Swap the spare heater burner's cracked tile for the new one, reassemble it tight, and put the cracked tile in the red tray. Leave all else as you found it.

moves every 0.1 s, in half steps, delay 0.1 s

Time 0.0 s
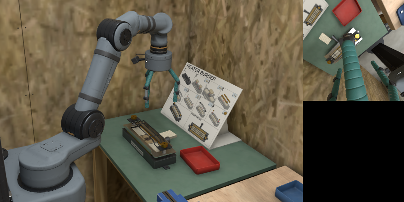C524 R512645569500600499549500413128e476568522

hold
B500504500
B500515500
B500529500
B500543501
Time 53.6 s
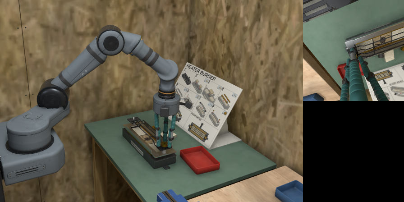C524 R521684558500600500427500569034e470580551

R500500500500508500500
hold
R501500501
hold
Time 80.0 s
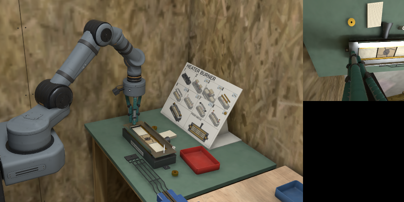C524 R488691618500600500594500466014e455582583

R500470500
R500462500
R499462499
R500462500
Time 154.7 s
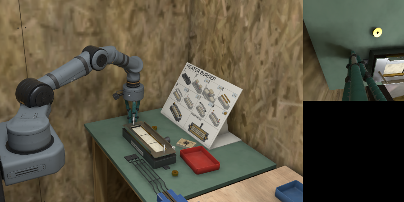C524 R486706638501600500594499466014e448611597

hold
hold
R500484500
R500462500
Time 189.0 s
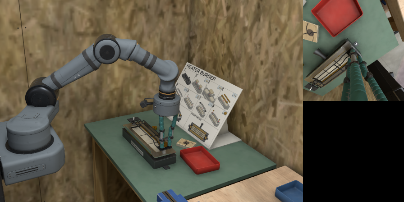C524 R521685558499600499543500410024e467589552

R504500501501622499500e494514500
R504500501501620499500
R504500501501620499500
R504500501501624499500
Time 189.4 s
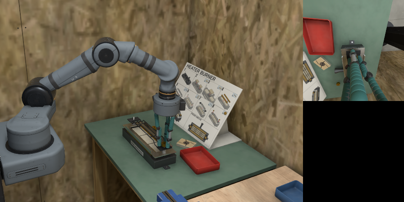C524 R521685558499600500456499410024e466591552

R503500500500622497500
R503500500500622497500e493514501
R503500500500622500500
R503500500500620500500
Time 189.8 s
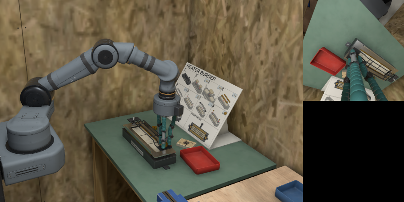C524 R521685558500600500402500480024e465593552

R503500500501620499500
R503500500500622500500
R503500500500620500500
R501500501500618500500
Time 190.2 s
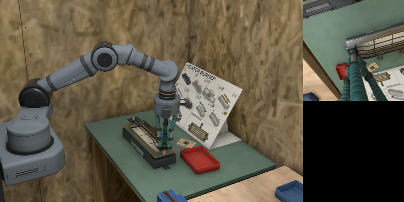C524 R521685558499600500424499565024e465595552

R501500501500618500500
R501500501500612500510
R501500501500574500500
R500500500500524500500
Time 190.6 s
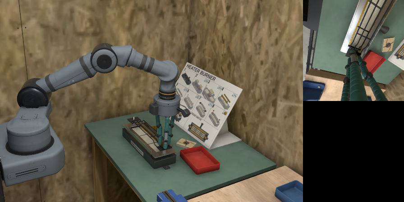C524 R522685558500600500500500600027e464597552

R499500499500460500500
R499500499500406500500
R500500500500382500500
R501500501499380499500
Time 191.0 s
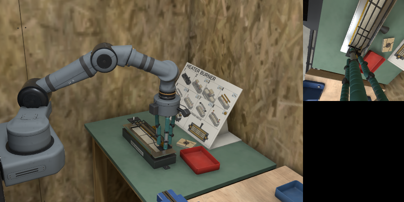C524 R521685558500600500479500598035e465596552

R500500500499380499500
R500498500500380500500
R500500500500380500500
R500500500500380500500
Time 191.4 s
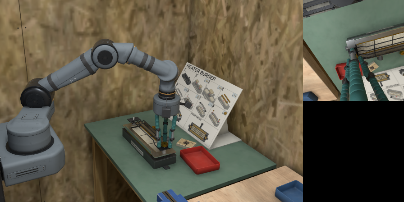C524 R522685558500600500410500544035e465592552

R500500500500380500500e499512501
R500500500500380500500
R497500500500382500500
R500502500500380500500
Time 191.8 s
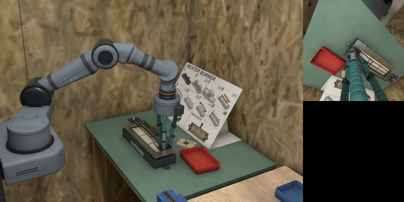C524 R522685558500600500410500457035e465593552

R501502499499380499500e503494500
R500500500499380499500
R499498499500380500500
R500498500499378501500
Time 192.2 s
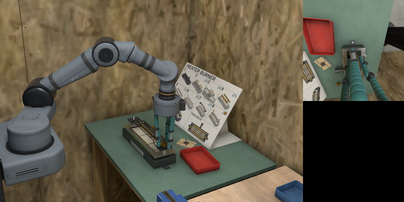C524 R522685558500600500476500403035e466590552

R501500501499380501500e504494501
R500502500500380500500
R499500499500380500500
R500498500500382500500
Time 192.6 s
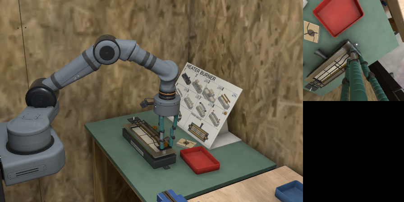C524 R522685558500600500562500422035e467588552

R501500501499380501500e504494501
R500502500500388500481
R500500500500426500500
R500500500500468500500
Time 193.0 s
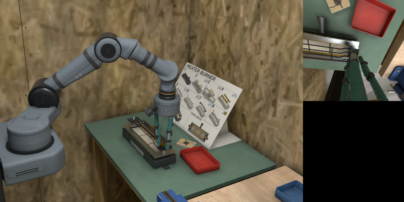C524 R522685558500600500600500497033e468586552

R500500500
hold
hold
R501498501500550500500
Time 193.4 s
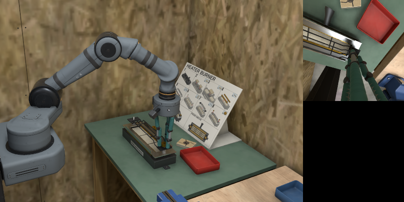C524 R521685558500600500599500511025e468586552

R501498501500600500500
R501498501500620500500e493512501
R501498501500620500500
R503498503501622499500
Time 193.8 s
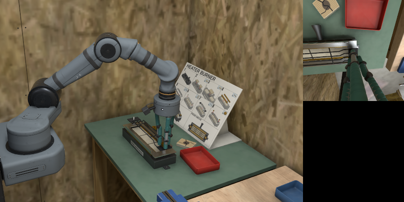C524 R521685558499600500589500455024e467587552

R503498503501620499500
R503498503501620499500e493514501
R503498503501622499500
R503498503501622499500
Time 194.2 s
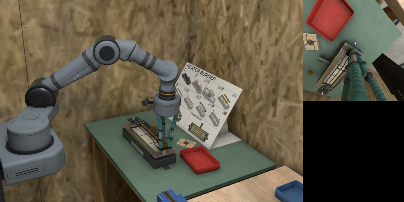C524 R521685558499600500521500402024e466590552

R503498503501622499500
R504498501501622499500
R504498501501622499500e494514500
R504498501501620499500
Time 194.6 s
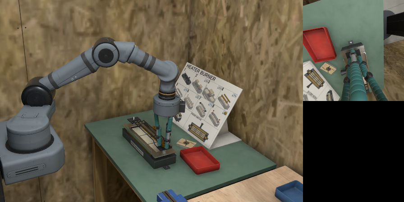C524 R521685558499600500436500423024e466591552

R504498501501622499500
R504498501501622499500
R503498500501622499500
R503498500500622500500
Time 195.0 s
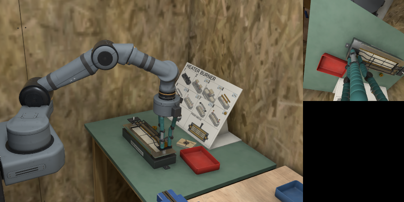C524 R521685558499600500400499501024e465594552

R503498500500622500500
R503498500500622500500
R503498500500620500500
R503498500500622500500
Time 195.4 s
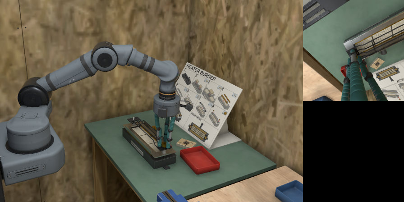C524 R521685558499600500439500579024e465595552

R503498500500614500510e492524497
R501498501500574500500
R500500500500522500500
R501500499500458500500
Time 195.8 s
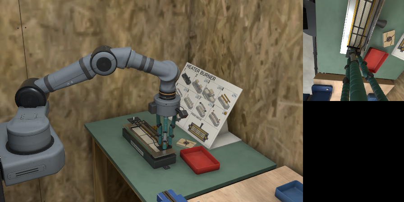C524 R522685558500600500511500599033e464599552

R500502497500406500500
R500500500500384500500
R499500501500380500500
R500500500499378499500e500492500
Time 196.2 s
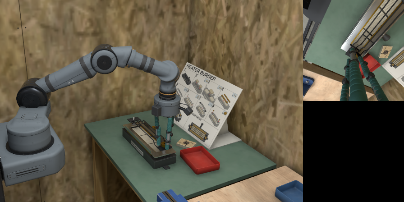C524 R522685558500600500458500591035e465597552

R500500500499380499500
R499500499500380500500
R500500500500380500500
R501500499500380500500e503494500
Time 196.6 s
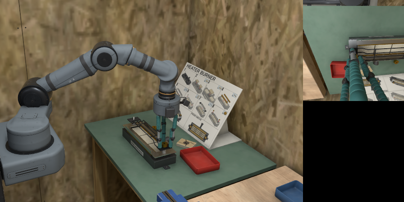C524 R521685558500600500403500523035e465594552

R499498501500380500500
R499500501500380500500
R500500500500380500500
R500500500500378500500
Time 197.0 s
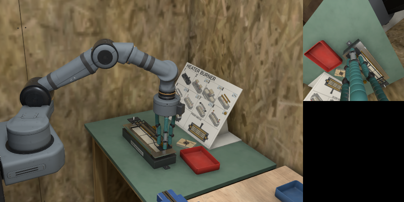C524 R522685558500600500421500439035e465592552

R501500499500378500500e501494499
R500500500500378500500
R500500500500382500500
R500500500499380499500
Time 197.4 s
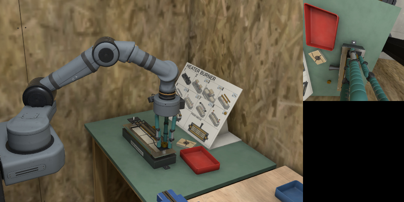C524 R522685558500600500499500400035e466590552

R500500500497380500500
R500500500499380501500e506494500
R500500500500380500500
R500500500500380500500
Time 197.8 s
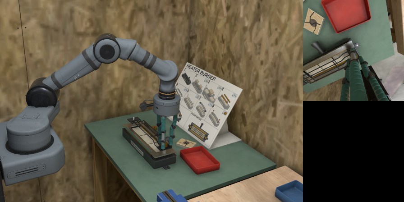C524 R522685558500600500578500437035e467588552

R500498500500388500481
R500500500499426501500
R500502500500470500500
R500500500500492500500
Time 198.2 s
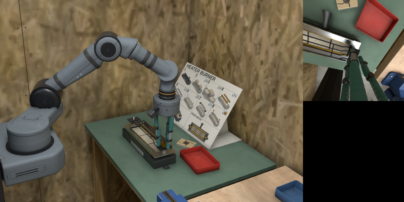C524 R522685558500600500600500508030e468586552

hold
R501500501
hold
hold
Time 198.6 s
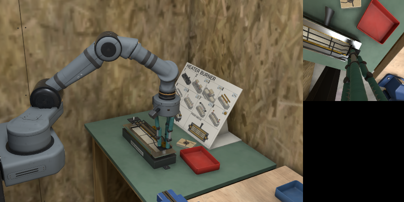C524 R521685558500600500599500512025e468586552

hold
R501500501500550500500e497512503
R501500501500600500500
R501500501500620500500
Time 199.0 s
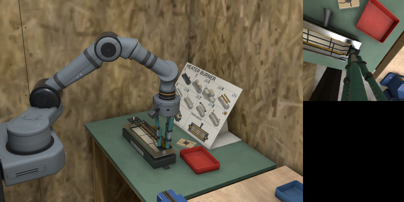C524 R521685558500600500600500498024e468587552

R501500501500620500500
R501500501501620499500
R501500501501620499500e492516500
R501500501500622500500
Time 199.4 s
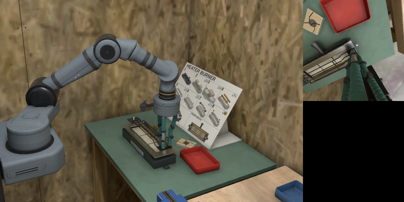C524 R521685558500600500561500421024e467588552

R501500501501622499500
R501500501501622499500
R501500501500620500500
R503500503501620499500
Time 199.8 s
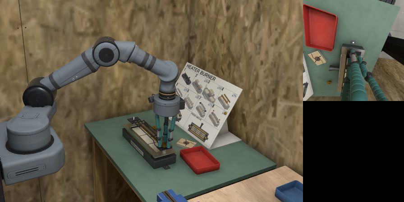C524 R521685558500600500475500403024e466591552

R503500503501622499500e493516501
R503500503501620499500
R503500503501620499500
R503500503501618499500
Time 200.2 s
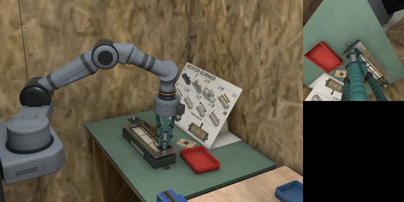C524 R521685558499600500409499459024e465593552

R503500503501620499500
R503500503501620499500
R504500501501620499500
R504500501501620499500
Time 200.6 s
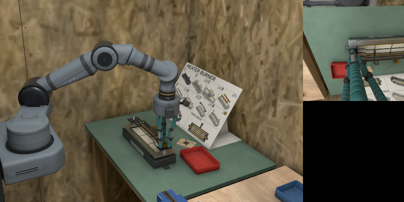C524 R521685558499600500411500545024e465595552

R504500501501620499500
R504500501501620499500
R503500500501612499510
R503500500500574500500
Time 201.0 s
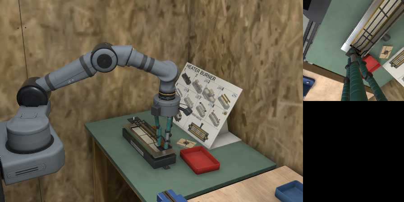C524 R521685558499600500480500598024e465596552

R503500500500524500500
R500500500500458500500e496514499
R500500500501406499500
R500500500500384500500
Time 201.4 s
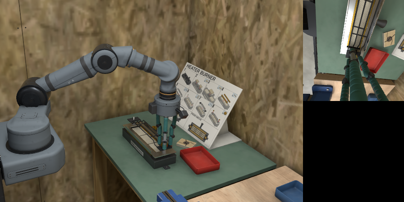C524 R522685558499600500499500600035e464598552

R500500500499380499500
R500502500500380500500
R500498500500380500500e500492497
R500498500500380500500
